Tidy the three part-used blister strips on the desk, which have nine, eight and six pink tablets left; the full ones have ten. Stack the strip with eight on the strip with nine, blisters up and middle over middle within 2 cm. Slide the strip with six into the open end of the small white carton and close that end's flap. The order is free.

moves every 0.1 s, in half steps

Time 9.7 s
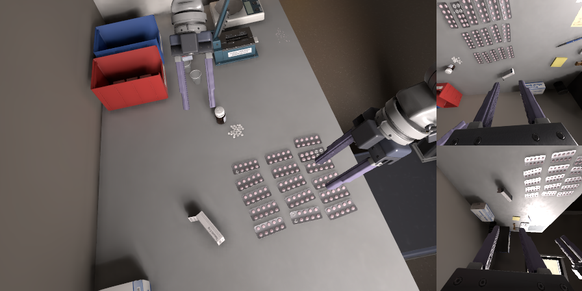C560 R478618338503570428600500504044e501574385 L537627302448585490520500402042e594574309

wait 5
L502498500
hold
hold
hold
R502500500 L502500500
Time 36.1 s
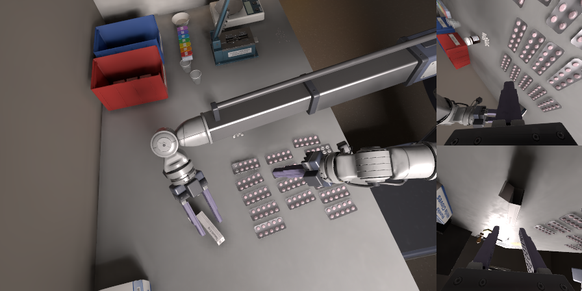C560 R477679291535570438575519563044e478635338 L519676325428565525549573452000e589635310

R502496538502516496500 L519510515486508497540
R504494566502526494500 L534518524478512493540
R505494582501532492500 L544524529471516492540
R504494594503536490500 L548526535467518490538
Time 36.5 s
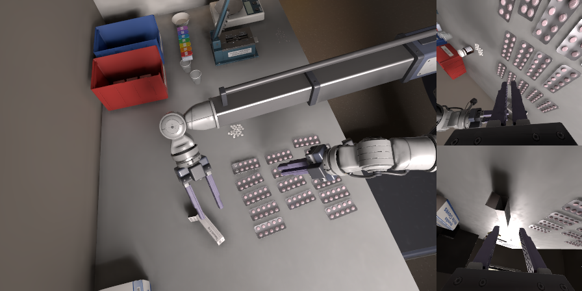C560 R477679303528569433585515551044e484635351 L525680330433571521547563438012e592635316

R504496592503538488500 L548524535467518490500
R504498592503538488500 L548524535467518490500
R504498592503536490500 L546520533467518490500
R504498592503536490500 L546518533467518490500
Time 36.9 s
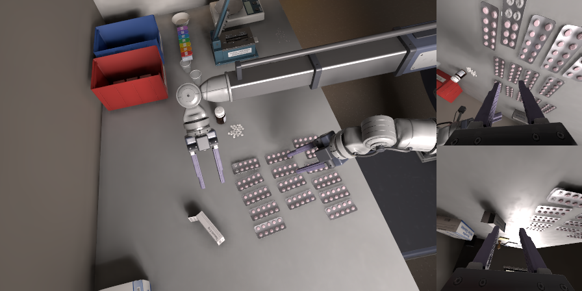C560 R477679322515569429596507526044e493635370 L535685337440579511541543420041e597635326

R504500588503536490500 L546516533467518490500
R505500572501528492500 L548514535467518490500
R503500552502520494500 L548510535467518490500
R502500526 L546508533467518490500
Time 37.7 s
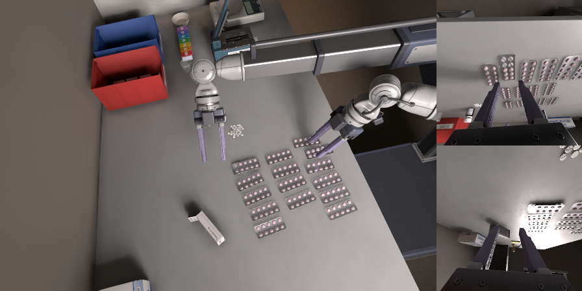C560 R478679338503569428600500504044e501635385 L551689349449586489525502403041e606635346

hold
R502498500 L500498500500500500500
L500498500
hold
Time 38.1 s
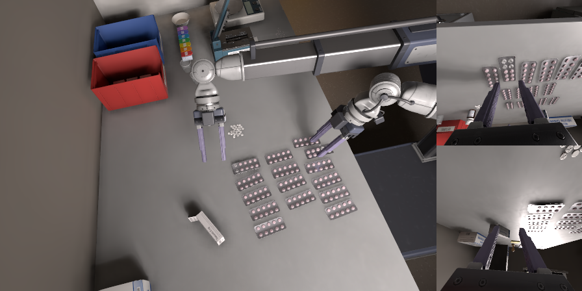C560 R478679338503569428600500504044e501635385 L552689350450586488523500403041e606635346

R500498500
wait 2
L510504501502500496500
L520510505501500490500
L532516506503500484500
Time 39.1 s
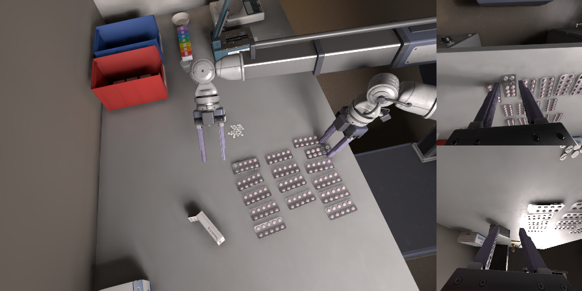C560 R478679338503569428600500504044e501635385 L561694352467594492523500403041e605635346

L510510501503500486500
L508508501503500486500
L506506502503500490500
L504502500502500494500
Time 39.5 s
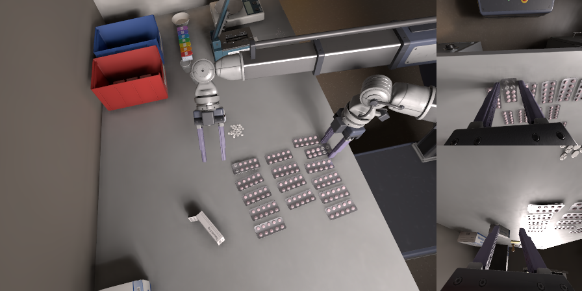C560 R478679338503569428600500504044e501635385 L562696352475597494523500403041e601635345

hold
L504500500500500498500
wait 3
L504502500500500496497
hold
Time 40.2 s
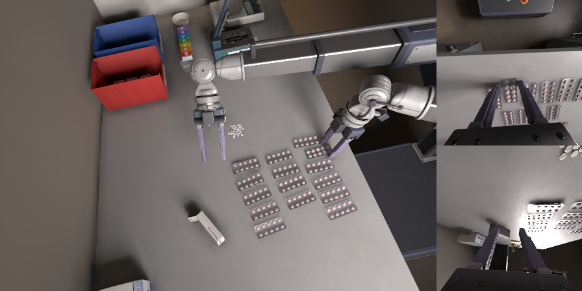C560 R478679338503569428600500504044e501635385 L562696352476597494523500403041e600635345

L504502500500500498497
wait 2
L504502500500500498497
L504502500500500498497
L504502500500500498497
L504502500500500498497
L504502500500500498497
L504502500500500498497
L504502500500500498497
L504502500500500496497
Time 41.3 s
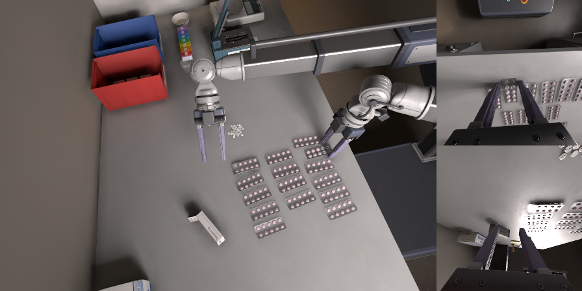C560 R478679338503569428600500504044e501635385 L562696352475597494523500403041e600635345

L504502500500500496497
L504502500500500498497
L504500500500500498497
L504502500500500498497
L504502500500500498497
L504502500500500498497
L504502500500500496497
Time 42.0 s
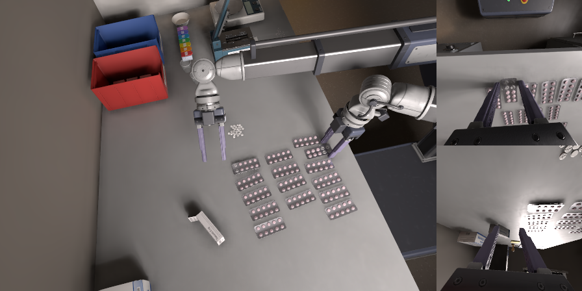C560 R478679338503569428600500504044e501635385 L562696352475597494523500403041e600635345

L504502500500500496497
L504502500500500498497
L504500500500500498497
L504502500500500498497
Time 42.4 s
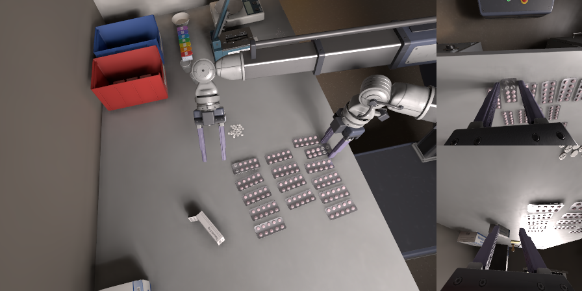C560 R478679338503569428600500504044e501635385 L562696352475597494523500403041e600635345

L504502500500500496497
L504502500500500496497
L504502500500500498497
L504500500500500498497
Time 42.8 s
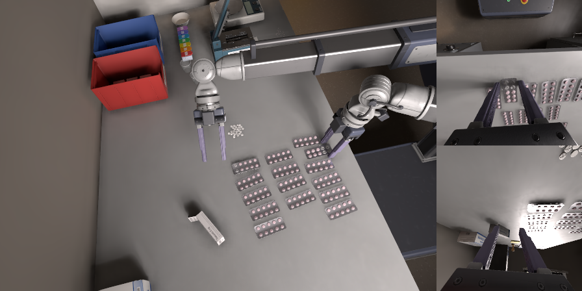C560 R478679338503569428600500504044e501635385 L562696352475597494523500403041e600635345

L504502500500500498497
L504502500500500496497
L504502500500500496497
L504502500500500498497
L504500500500500498497
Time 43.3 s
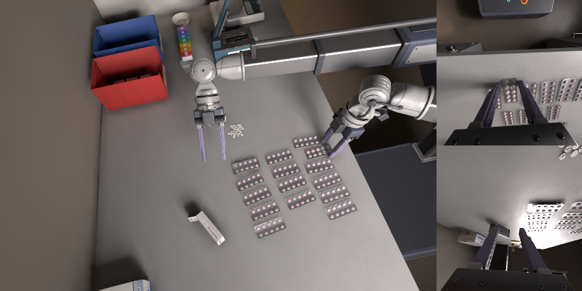C560 R478679338503569428600500504044e501635385 L562696352476597494523500403041e600635345

L504502500500500498497
L504502500500500496497
L504502500500500496497
L504502500500500498497
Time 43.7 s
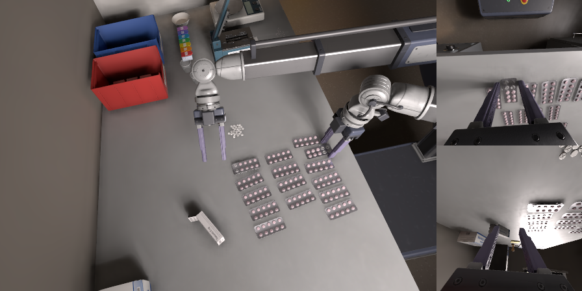C560 R478679338503569428600500504044e501635385 L562696352476597494523500403041e600635345

L504500500500500498497
L504502500500500498497
L504502500500500496497
L504502500500500496497
L504502500500500498497
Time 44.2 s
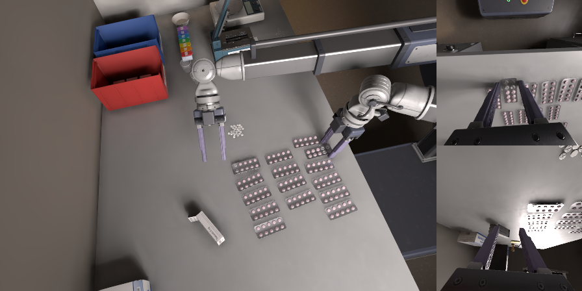C560 R478679338503569428600500504044e501635385 L562696352476597494523500403041e600635345

L504500500500500498497
L504502500500500498497
L504502500500500496497
L504502500500500496497
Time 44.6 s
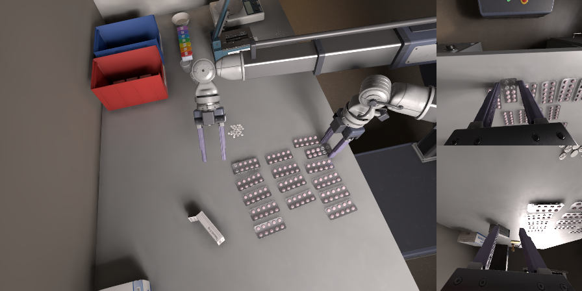C560 R478679338503569428600500504044e501635385 L562696352476597494523500403041e600635345

L504502500500500498497
L504500500500500498497
L504502500500500498497
L504502500500500496497
L504500500500500498497
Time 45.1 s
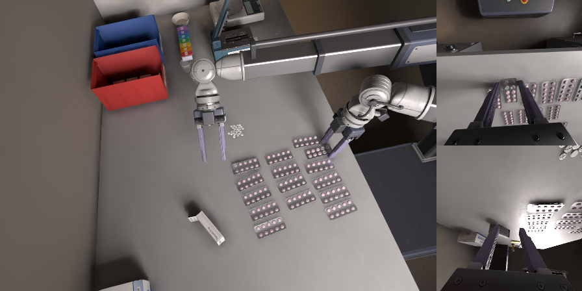C560 R478679338503569428600500504044e501635385 L562696352476597494523500403041e600635345

L504500500500500500497
L502496500498500504497
L498492498497500510497
L488484497495500518497
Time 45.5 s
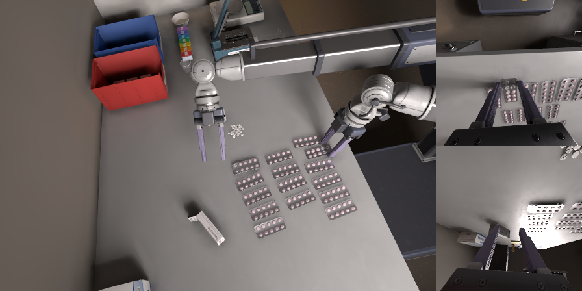C560 R478679338503569428600500504044e501636385 L562696352473596494523500403038e602636346

L471476492494500526497
L457470489494500530497
L461474490496500524497
L474482494497500516497
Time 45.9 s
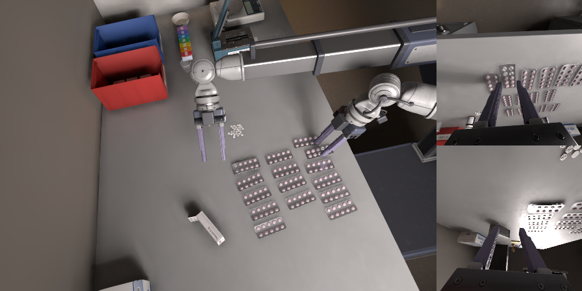C560 R478679338503569428600500504044e501635385 L555691350455589489523500403032e606635346

L488490499497500508497
L496494498498500504497
L500498500500500500497
L502498498500500500497
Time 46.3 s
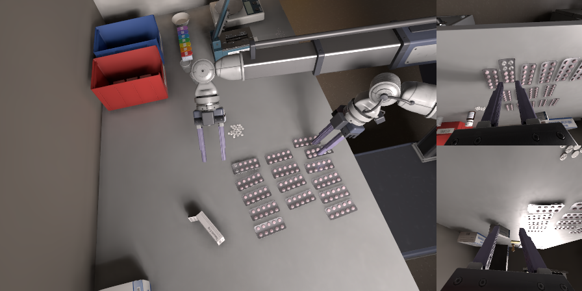C560 R478679338503569428600500504044e501635385 L553690350452587488523500403026e606635346

L502498500500500500497
L502498500500500500497
L500498500500500500497
L500498500500500500497
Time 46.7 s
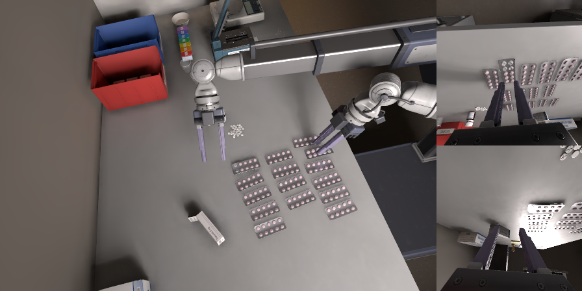C560 R478679338503569428600500504044e501635385 L553690350452587488523500403020e606635346

L500498500500500500497
L502498500500500500497
L502498500500500500497
L500498500500500500497
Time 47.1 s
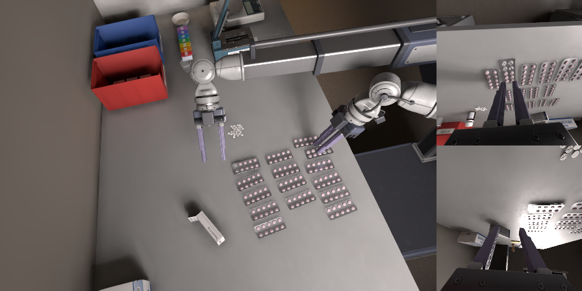C560 R478679338503569428600500504044e501635385 L553690350452587488523500403014e606635346

L500498500500500500497
L500498498500500500497
hold
L500498500500500500497
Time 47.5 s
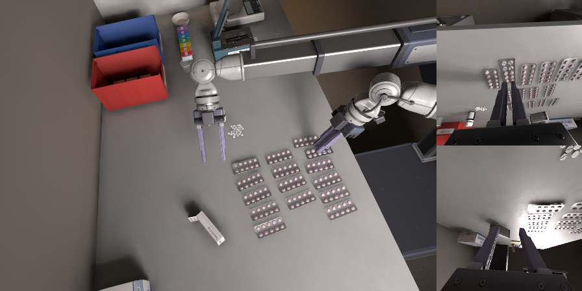C560 R478679338503569428600500504044e501635385 L553690350452587488523500403008e606635346

hold
L502500500
L506500500502500498500
L508502499502500496540
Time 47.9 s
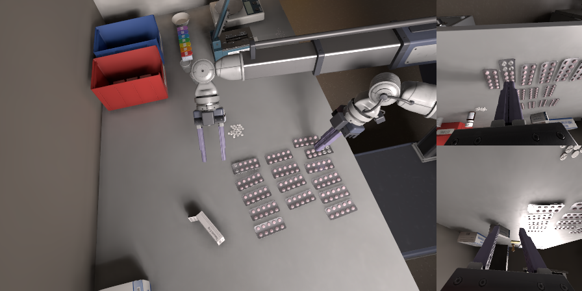C560 R478679338503569428600500504044e501635385 L553690350452587488523500403000e606635346

L512504501502500494540
L514506503501500492540
L516506503501500492540
L516506503503500492540
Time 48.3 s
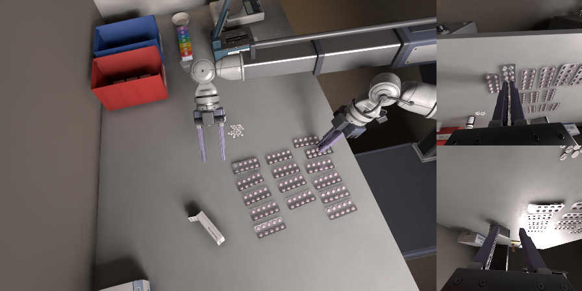C560 R478679338503569428600500504044e501635385 L556692350457589489523500403009e606635346

L516506503503500492533
L516508503503500490500
L514508503503500488500
L512510501503500488500
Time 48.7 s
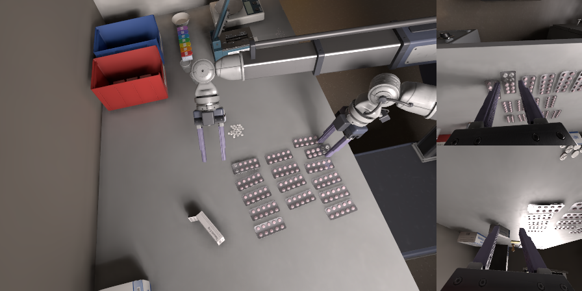C560 R478679338503569428600500504044e501635385 L559693351463592492523500403042e605635346

L512510501503500486500
L512510501503500486500
L512508503503500486500
L510506503503500488500
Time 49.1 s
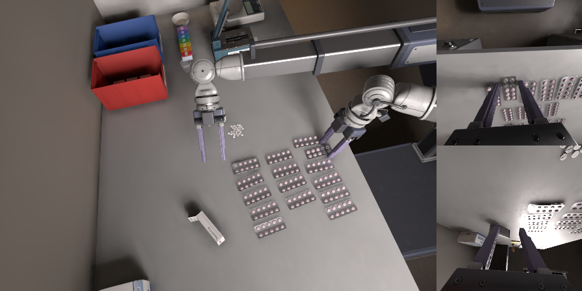C560 R478679338503569428600500504044e501635385 L561696352472596494523500403042e602635345

L506502502501500492500
L504500500
L504500500500500498490
hold
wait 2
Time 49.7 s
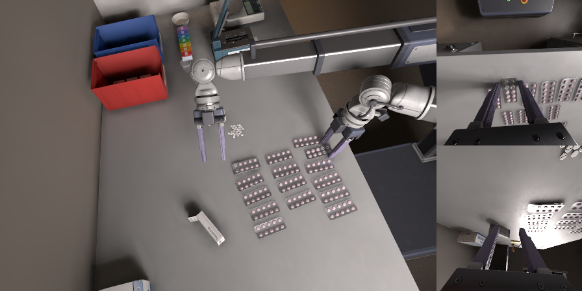C560 R478679338503569428600500504044e501635385 L562696352475597494523500403041e600635345

hold
hold
L502500498500500498496
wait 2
L502498500500500502500
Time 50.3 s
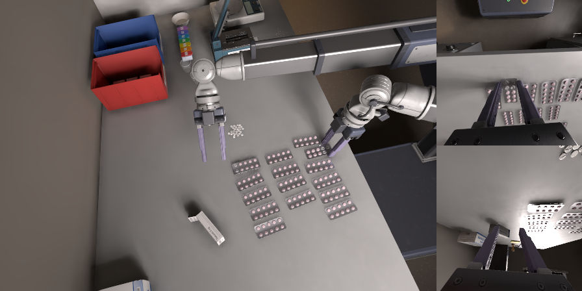C560 R478679338503569428600500504044e501635385 L562696352475597494523500403034e600635345

L500496498498500506500
L494490496497500512500
L484484495495500520500
L467476492494500526500
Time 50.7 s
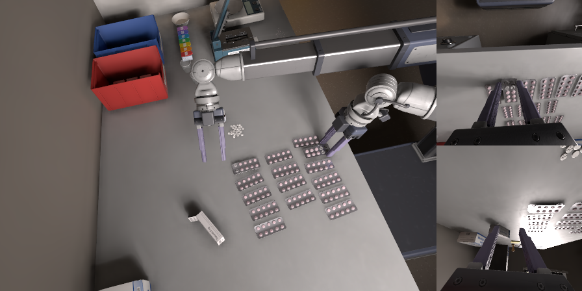C560 R478679338503569428600500504044e501636385 L560694351465593492523500403034e604636346

L455470489494500530500
L461474490496500524500
L478482493497500514500
L490490497498500506500
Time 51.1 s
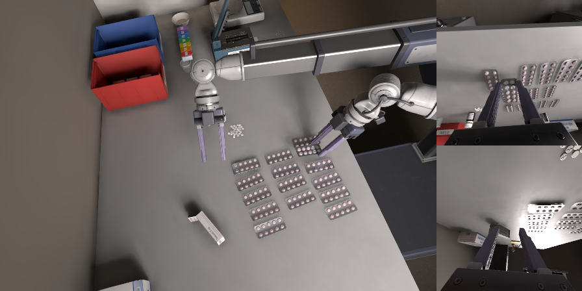C560 R478679338503569428600500504044e501635385 L553690349452587489523500403034e605635346

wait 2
L500498500500500500500
hold
R499498490500496502500 L496498498504498502500
R500496474500490502500 L489498491508494503500
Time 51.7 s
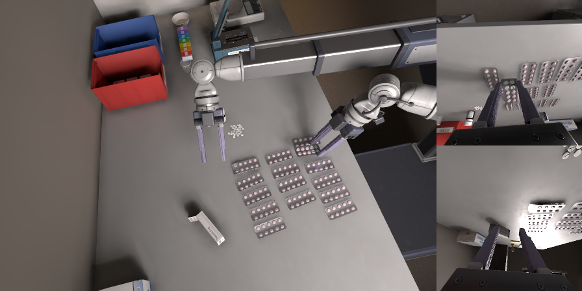C560 R478679337504569428600501506044e501635384 L552690349452587490524502403034e605635345

R499496450498482506500 L477496481516490505500
R497496426499472508500 L464494472525486508500
R496496412497464510500 L456490467531484510500
R498496406497462510500 L454488465533482510500
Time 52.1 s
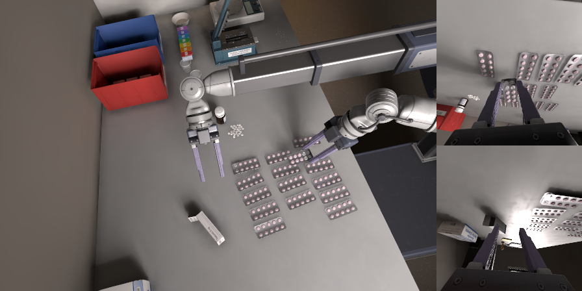C560 R477679322515569429596507527044e494635372 L544689343447585500533521408034e602635337

R498496406497462510500 L452484465533482510500
R498498406497464510500 L454480467533482512500
R496500406497464512500 L454478467533482512500
R498500408497464512500 L454476467533482510500
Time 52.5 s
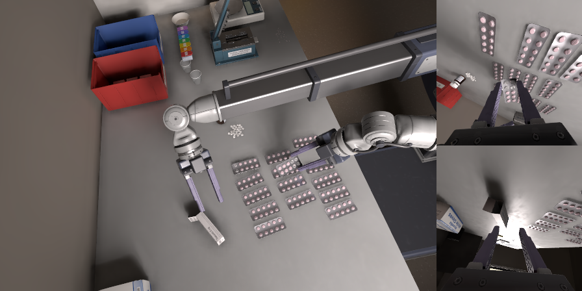C560 R477679302528569433585515550044e485635353 L535685337441579512542544421034e597635326

R499500418497468510500 L452474465533482510500
R498500438498474506500 L454472465533480510500
R500498462498484504500 L454470467533482510500
L454468467531482510500
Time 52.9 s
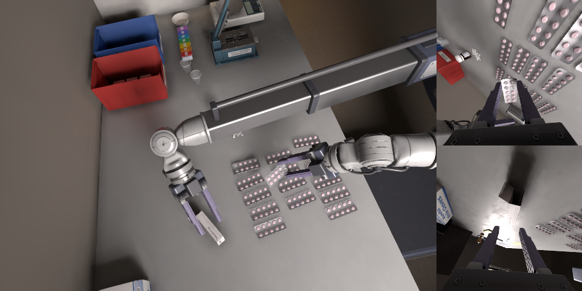C560 R476679291535570437575519563044e478635338 L525680329433571522548564439034e592635316

L460470470527484510500
L473478480520488507500
L485486489512494503500
R500498500
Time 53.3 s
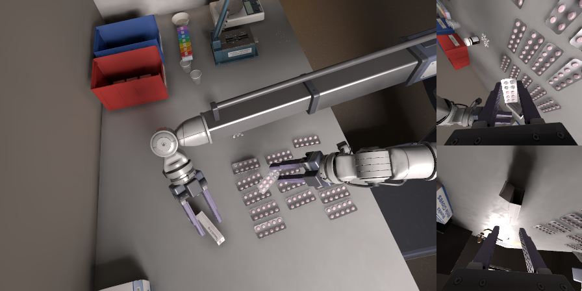C560 R476679291535569437575519563044e478635338 L519677325429566526549572451034e589635310

hold
hold
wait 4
L502496502
hold
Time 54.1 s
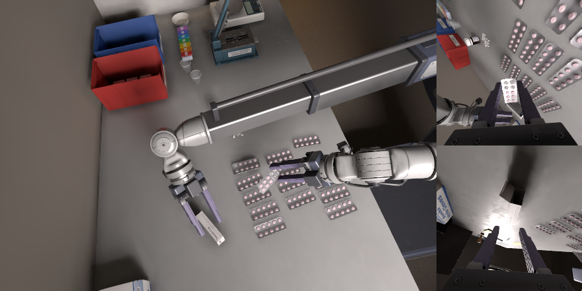C560 R476679291535570437575519563044e478635338 L520676326429565526549573451034e589635310

hold
hold
R502506500506500502500
R502516500512500503500
R502526500518502505500
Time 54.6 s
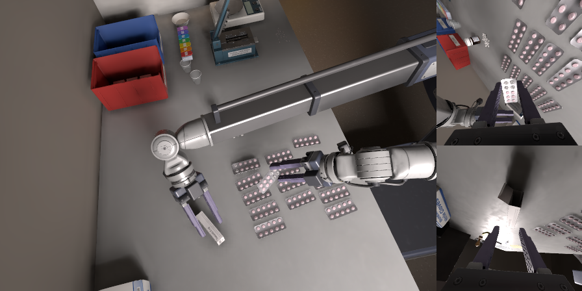C560 R476682291534573441575517564044e479635336 L520676326429565526549573451034e589635310

R500532500524502506500
R502536498529502508500
R502534498529502508500
R502532502529504508500
